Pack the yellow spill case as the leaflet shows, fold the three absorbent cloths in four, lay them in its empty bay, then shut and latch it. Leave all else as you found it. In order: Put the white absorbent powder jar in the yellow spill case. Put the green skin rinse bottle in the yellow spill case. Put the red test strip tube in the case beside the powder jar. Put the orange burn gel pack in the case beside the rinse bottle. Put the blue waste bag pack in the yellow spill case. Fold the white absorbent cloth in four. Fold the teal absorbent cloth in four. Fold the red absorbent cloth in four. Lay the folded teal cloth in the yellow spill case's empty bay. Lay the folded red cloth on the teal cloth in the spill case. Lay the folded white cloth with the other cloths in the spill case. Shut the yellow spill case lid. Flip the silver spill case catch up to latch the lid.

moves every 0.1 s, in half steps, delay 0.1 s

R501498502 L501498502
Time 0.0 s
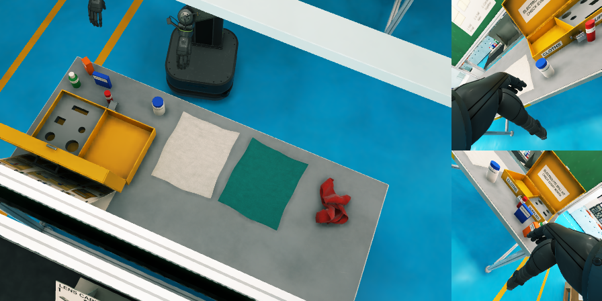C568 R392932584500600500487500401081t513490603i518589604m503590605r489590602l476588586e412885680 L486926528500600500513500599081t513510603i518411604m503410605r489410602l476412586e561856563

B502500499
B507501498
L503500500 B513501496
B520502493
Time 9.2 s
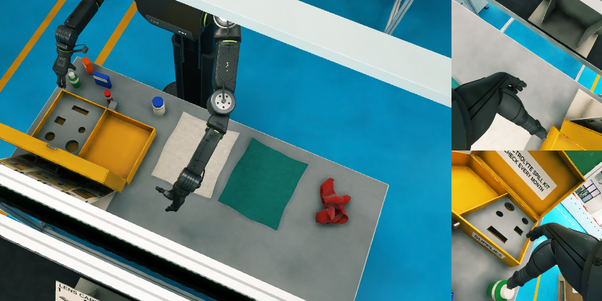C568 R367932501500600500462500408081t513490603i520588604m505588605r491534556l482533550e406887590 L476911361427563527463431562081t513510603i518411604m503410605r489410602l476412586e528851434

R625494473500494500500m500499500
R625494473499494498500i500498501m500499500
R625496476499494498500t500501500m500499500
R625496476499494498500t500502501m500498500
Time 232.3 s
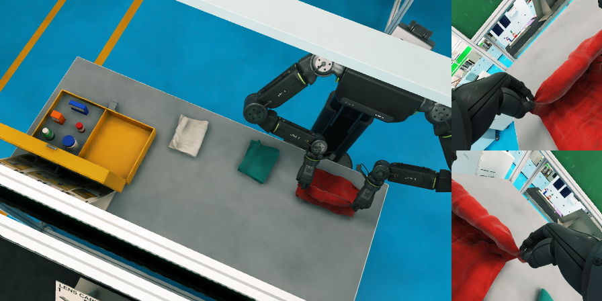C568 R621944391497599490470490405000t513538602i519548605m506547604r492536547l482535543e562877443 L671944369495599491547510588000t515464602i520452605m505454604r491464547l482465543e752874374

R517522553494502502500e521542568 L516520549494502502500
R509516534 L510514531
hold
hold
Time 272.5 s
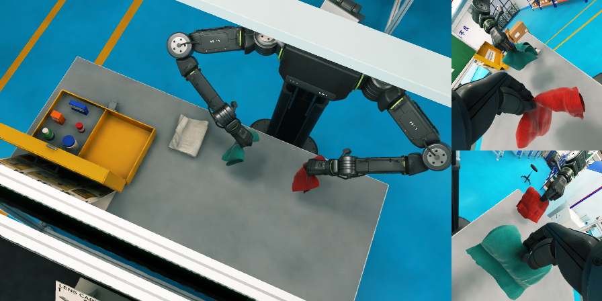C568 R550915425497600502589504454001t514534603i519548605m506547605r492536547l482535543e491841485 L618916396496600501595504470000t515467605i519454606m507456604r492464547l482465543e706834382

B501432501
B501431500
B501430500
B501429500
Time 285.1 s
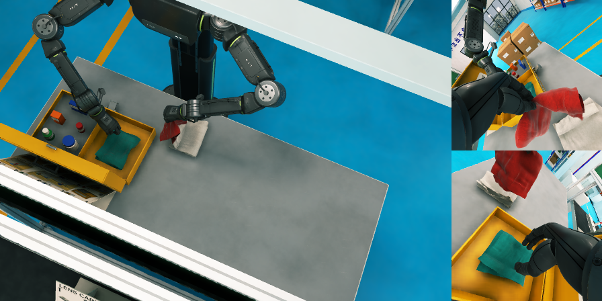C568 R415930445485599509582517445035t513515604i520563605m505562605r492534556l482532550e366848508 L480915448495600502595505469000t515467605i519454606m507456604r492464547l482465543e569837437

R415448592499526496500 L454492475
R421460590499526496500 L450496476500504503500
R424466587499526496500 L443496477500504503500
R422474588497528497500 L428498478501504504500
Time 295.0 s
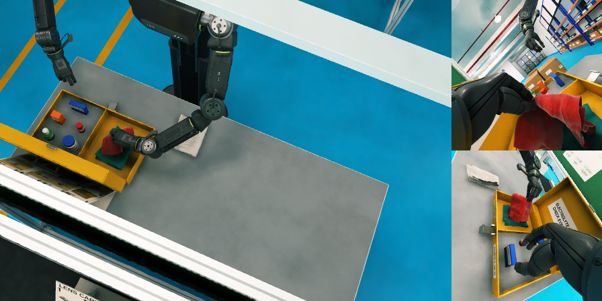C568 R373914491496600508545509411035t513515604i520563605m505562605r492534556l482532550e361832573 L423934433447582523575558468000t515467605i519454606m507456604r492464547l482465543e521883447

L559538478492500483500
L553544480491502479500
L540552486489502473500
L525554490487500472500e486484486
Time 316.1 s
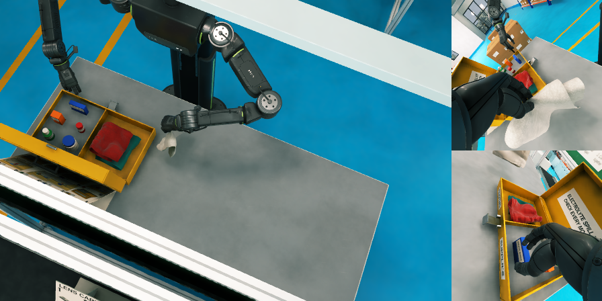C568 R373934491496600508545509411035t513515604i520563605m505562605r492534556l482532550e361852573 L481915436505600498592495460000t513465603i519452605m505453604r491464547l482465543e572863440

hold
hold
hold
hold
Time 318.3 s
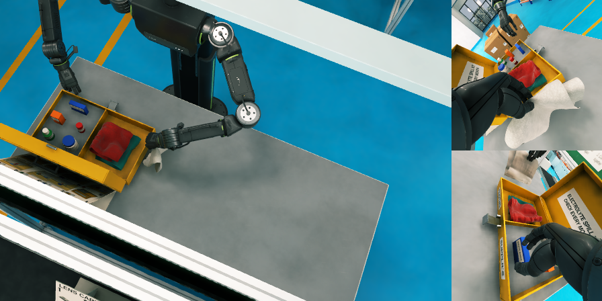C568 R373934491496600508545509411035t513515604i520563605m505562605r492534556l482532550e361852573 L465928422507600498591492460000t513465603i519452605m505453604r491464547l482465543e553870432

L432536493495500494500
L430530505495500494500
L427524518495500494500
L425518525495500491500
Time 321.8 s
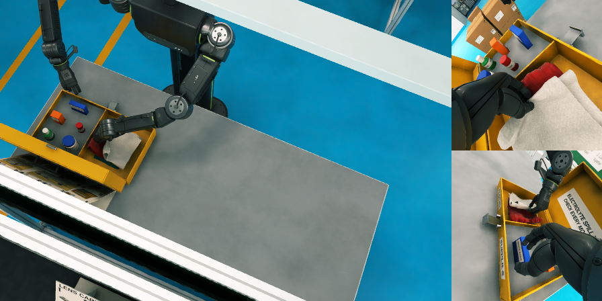C568 R373934491496600508545509411035t513515604i520563605m505562605r492534556l482532550e361852573 L409955440520598491589478461000t513465603i519453605m505453604r491464547l482465543e490884445

hold
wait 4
L500502503t502486494i499509497m499507497r500500501l500500501
L495504504t501494498i500504499m499503499l501502502
L489502506501500504500t500509501i501493500m500492500r500501504l501501504
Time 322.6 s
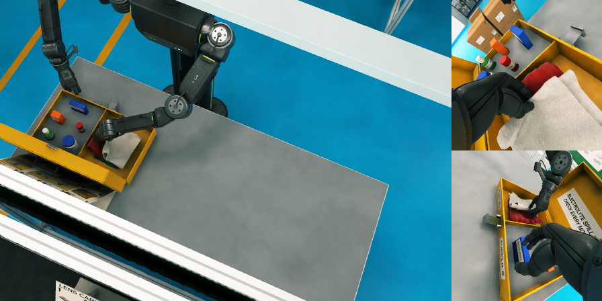C568 R373934491496600508545509411035t513515604i520563605m505562605r492534556l482532550e361852573 L408956440520598492590479461000t513465603i519453605m505453604r492464547l482465543e489885446

L485498510503500507500t499507502i501496501m500495501r500502504l501502506
L485490510504500512500t499514502i500490501m501489501r500501504
L489480509504500512500t499506501i500496501m500497501
L494466505504500512500t500508500i500493500m500493500r500500502
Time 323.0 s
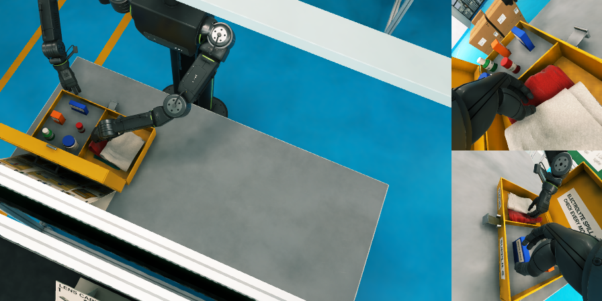C568 R373934491496600508545509411035t513515604i520563605m505562605r492534556l482532550e361852573 L406956441517598493590482461014t513473605i520447606m505447605r492465552l482467548e488885447

L500454503504500512500t500507500i500493500m500493500l500500501e521486475
L507442499506500513500r500500502e532480466
L513440497504500512500
L512452498505500509500r500500501
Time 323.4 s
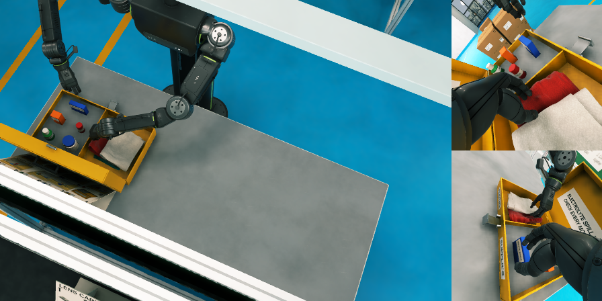C568 R373934491496600508545509411035t513515604i520563605m505562605r492534556l482532550e361852573 L405950441510599495591489461031t512482605i520439606m505438605r492465554l482468550e491884444

Lr500501501
L506488501
hold
hold
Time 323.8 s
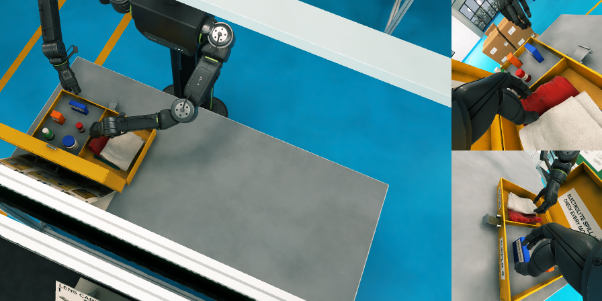C568 R373934491496600508545509411035t513515604i520563605m505562605r492534556l482532550e361852573 L406944441507600497592493460034t512484605i520438606m505437606r492466555l482468550e495882441

hold
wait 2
Lt500501500i500498500
Lt500507501i500492501m500496501r500501504l500500501
Lt500516501i499483501m499487501r499499521l501502512
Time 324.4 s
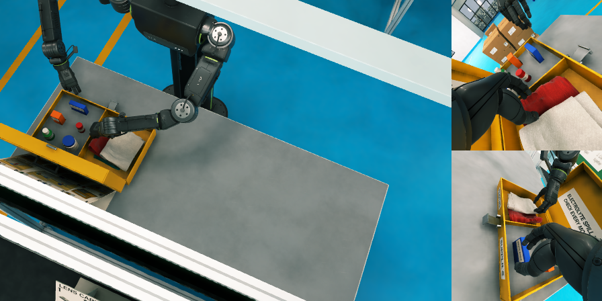C568 R373934491496600508545509411035t513515604i520563605m505562605r492534556l482532550e361852573 L406944441507600497592493460035t512484605i520437606m505437606r492466555l482468550e495882441

Lt501522499i498478499m499479501r498478542l499492532
Lt501520497m498479499r498454542l495465539
Li499490497m499485498r499446526l493447525
Lr500467507
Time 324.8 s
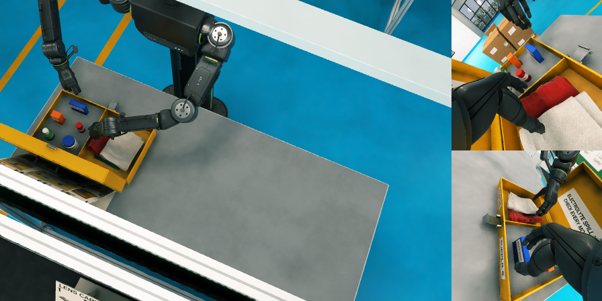C568 R373934491496600508545509411035t513515604i520563605m505562605r492534556l482532550e361852573 L406944441507600497592493460079t513506604i518414605m504415606r490438601l480451588e495882441

Lr500485499l499476496
Lr500493499l500490495
Lt500501500l500494497
hold
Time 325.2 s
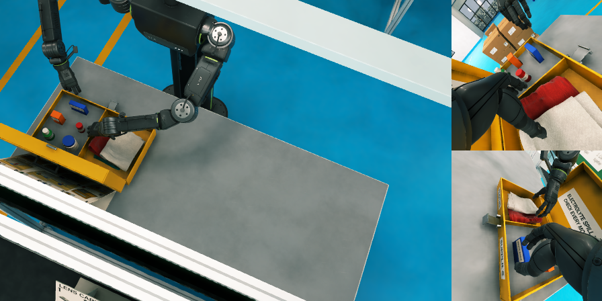C568 R373934491496600508545509411035t513515604i520563605m505562605r492534556l482532550e361852573 L406944441507600497592493460081t513510603i518415605m504411605r490412603l477415587e495882441

hold
Rt507504501i501505500m500502501
Rt529518497i501517499m500512503r500498506l500500502
Rt543536485i502542489m500532501r497513534l499502516
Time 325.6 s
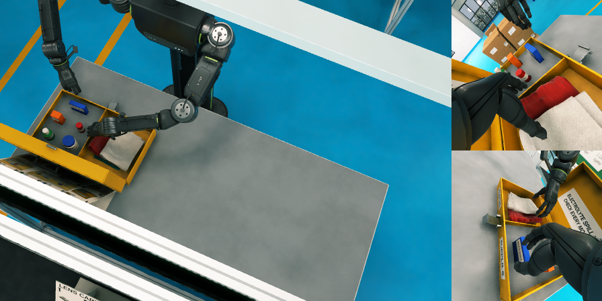C568 R373934491496600508545509411035t516517605i520565605m505564606r492534556l482532550e361852573 L406944441507600497592493460081t513511603i518415605m504411605r490410603l476412586e495882441

Rt538550471i502548480m499556486r493552544l492524536
Rt512555462i501539478m498548483r493581524l485560527
Rt491542469r495577494l484565507
Rt490521484i500507493r499544481l487546489
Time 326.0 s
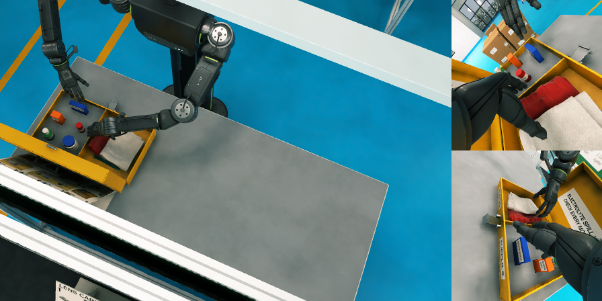C568 R373934491496600508545509411032t561572572i522616586m504619595r485593600l472569589e361852573 L406944441507600497592493460081t513511603i518415605m504411605r490410603l476412586e495882441

Rt492506497i498497503m499500500r501512491l497514492
Rt497493506i494476519m499479511r501492506l499502499
Rt492481510i491449525m500435507r503451516l503479511
Rt484469509i495430517m501421481r505422494l511447503
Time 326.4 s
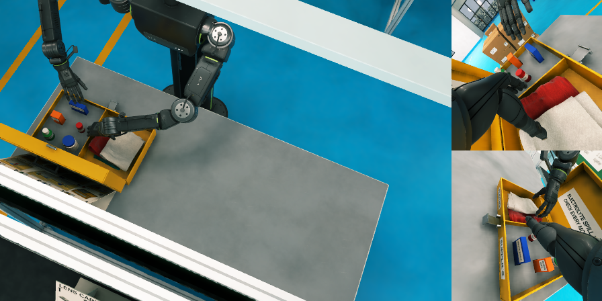C568 R373934491496600508545509411015t548582568i518608594m503611599r486613590l466597578e361852573 L406944441507600497592493460081t513511603i518414605m504411605r490410603l476412586e495882441

Rt475462500i498443505m502439460r506428467l515439480
Rt477469496i500470498r504461459l511456464
Rt484480495i500494499l506485469
Rt492493497i500498499m501499494r500499492l503498486
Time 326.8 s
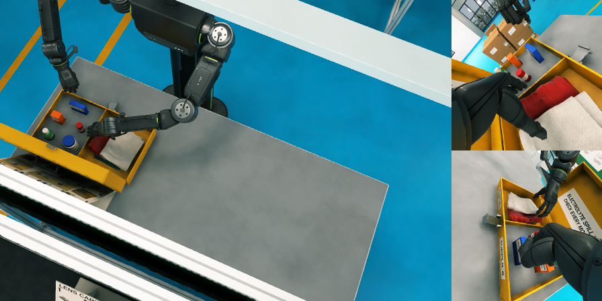C568 R373934491496600508545509411000t525543571i514542605m505538566r492534563l480532558e361852573 L406944441507600497592493460081t513511603i518414605m504411605r490410603l476412586e495882441

Rt497498498m500499498r500500495l501500496
Rt499499499
Rt499499499i500501500
Ri500501500
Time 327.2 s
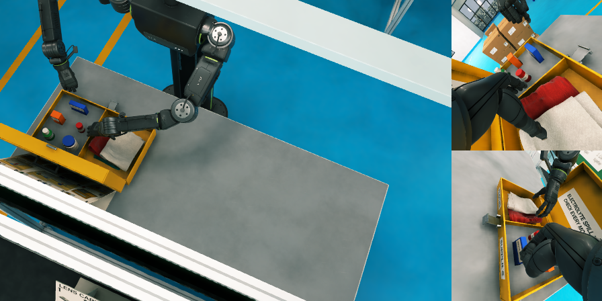C568 R373934491496600508545509411000t519537569i515539604m505536563r492534556l481532551e361852573 L406944441507600497592493460081t513511603i518414605m504411605r490410603l476412586e495882441

Rt499500499
hold
R504498502498496501500i500501501 L503492500500496500500
R505498503495492504500 L506482498498490501500t500499500l500501500
R509500508491484505500 L509464495498480501500
R512500511488478507500 L514448492498470501500i500498499m500501500r500501500
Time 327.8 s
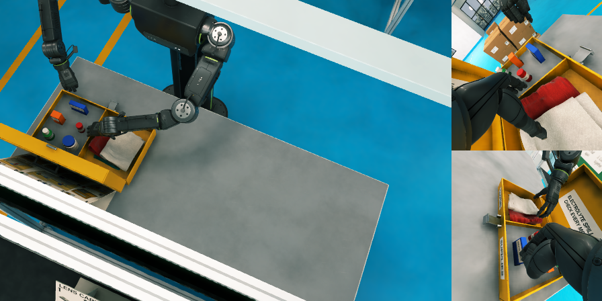C568 R373934492495600506547508412000t518537568i515539604m505536563r492534556l481532551e361852573 L406943441507600497593493463081t513510603i518414605m504411605r490410603l476413586e495882440

R516502513485472507500 L516436487500462503500
R518502516483468508500 L517428483501458504500t500499501i500499500l500500501
R520504515482466509500 L519426479501458504500i500498499
R521504514482466509500 L518422478501458504500m500501500r500501499
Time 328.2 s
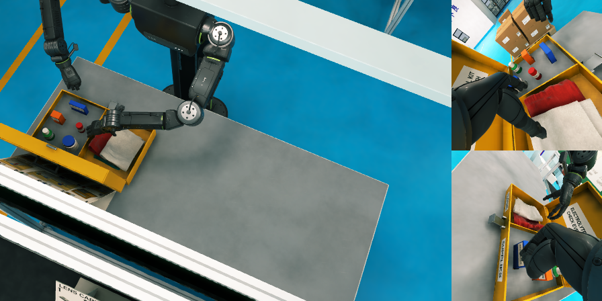C568 R375934493491600498559503419000t518537568i515540604m505536563r492534556l481532551e362852575 L408933439506600498598494482081t513510603i518414605m504411605r490411603l476413586e501878436

R523506512482468509500 L520422476501458504500
R523506512483468508500 L520420474503456503500e525458477
R524508514483468508500 L520416471504456505500
R526508513483466508500 L520410468505458503500
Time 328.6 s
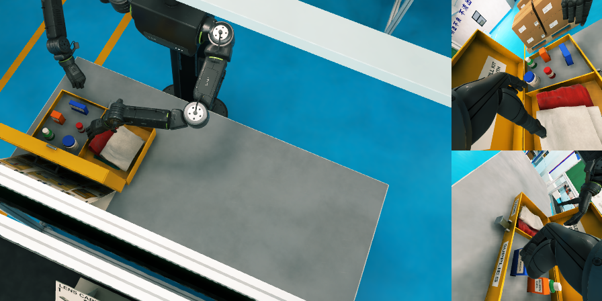C568 R378935495488598486573499431000t518537568i515540604m505536563r492534556l481532551e362851577 L410921435504600500600496505081t513509604i518413604m504412605r490412602l476413586e506872432

R527510511482466509500 L522404464507458505500
R527510511482466509500 L523400461509458505500
R527512511482468509500 L522398457511458507500
R527512511483468508500 L522402454512460508500t500499500m500501500
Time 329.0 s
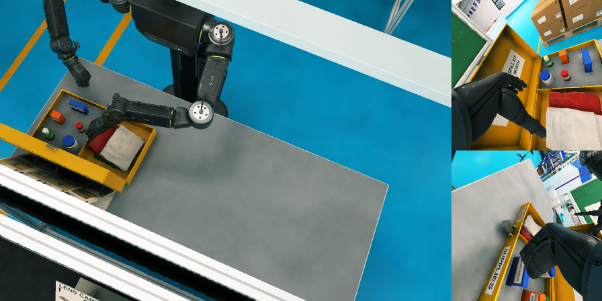C568 R382937496487596475584497446000t518537568i515540604m505536563r492534556l481532551e363851578 L413907429501600505596498528081t513509604i518413604m504412605r490412602l476413586e510866429

R529512510483466508500 L521408452512460508500
R529514510483466508500 L519414451512460508500i500501500r500501500l500501500
R530516509482466509500 L517424451512460508500e512464493
R532518510482468509500 L515436452512460508500
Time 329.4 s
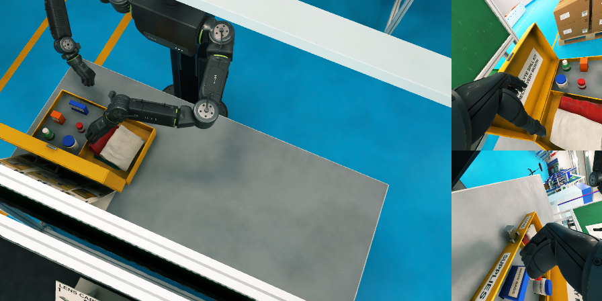C568 R386939497488592464592497462000t518537568i515540604m505536563r492534556l481532551e363852577 L416892421495599511588500548081t513508604i518413605m504413605r490413602l476414587e514860427

R535520508482468509500 L510450456512460508500
R538522508483466508500 L509460457512460511500m500501500
R539526507483466508500 L507468461510460512500
R541528506483466508500 L505474462510460512500i500500501
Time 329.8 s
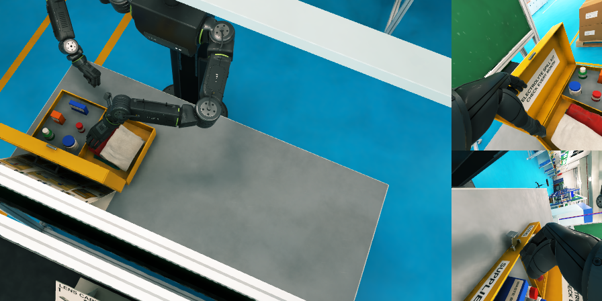C568 R391942498491588453598499479000t518537568i515540604m505536563r492534556l481532551e362853576 L417884414487598515575500566081t513508604i518414605m504413605r490413602l476414586e515856426

R542532504482468509500 L505476465510460512500
R545532505482468509500 L504478463510460512500
R547536504482466509500 L503478459510460512500t500499500
R548536505485466510500 L501480453508462514500i500501500
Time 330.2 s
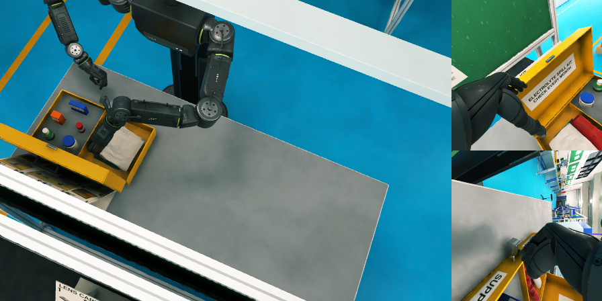C568 R397947498496583444600502496000t518537568i515540604m505536563r492534556l481532551e360855571 L417881408477596517559500581081t513508604i518414605m504414605r490413602l476414586e515856426

R548540502485466510500e493532459 L493484437507464512500
R551542503483466508500 L483490419506468511500
R552542501482468509500 L472504402503478507500
R552542501483468508500 L467520396499488506500
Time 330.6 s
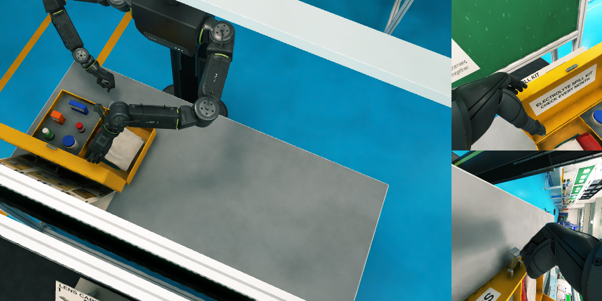C568 R405954498503577437599508515000t518537568i515540604m505536563r492534556l481532551e358859564 L414879398468593516543499590080t513507604i518415605m504414605r490413602l476414586e513855427

R544534500485474507500 L470526411
R534526501491480505500 L478524435
L490516462
R511506501497494503500
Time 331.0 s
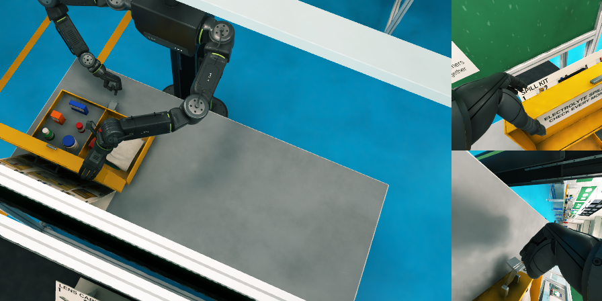C568 R411959498510573432595513527000t518537568i515540604m505536563r492534556l481532551e358866560 L409882384466593515540500592080t513507604i518414605m504414605r490413602l476414586e504855429

hold
hold
hold
hold
L503508503m500501500r500501500
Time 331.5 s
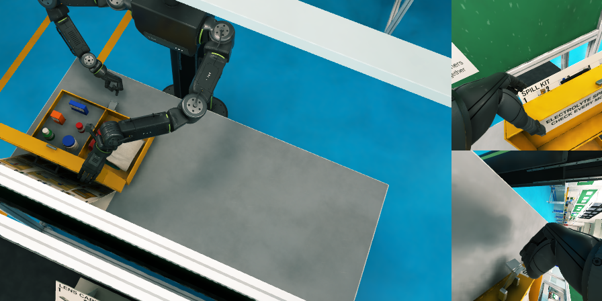C568 R412959498510572432595514529000t518537568i515540604m505536563r492534556l481532551e359867559 L409883383466593514540501592080t513507604i518414605m504414605r490413602l476414586e502855430

L503520503t500496500i500504500m500504500r500504500l500504502
L504544502t500493502i500503501m500502501r500505500e501518502
L504564502t500485502i500507502m500504501r500506500l501505503e503528503
L504564502t500496500i500504500m500505500e503526503
